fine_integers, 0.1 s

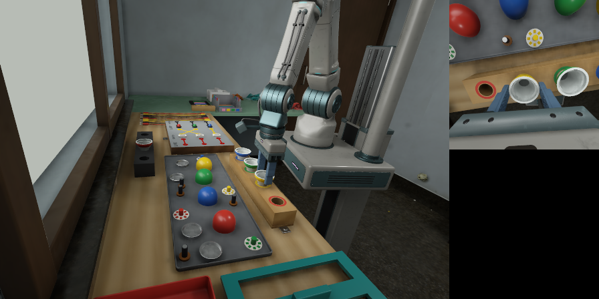R 313 234 81, 0 -1 -100, 9 -100 1, 57. Camera 525 828 408, -13 -91 -39, -99 11 8
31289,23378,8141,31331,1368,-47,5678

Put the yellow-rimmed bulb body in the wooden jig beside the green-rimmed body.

31296,23375,8159,31328,1362,-49,6978
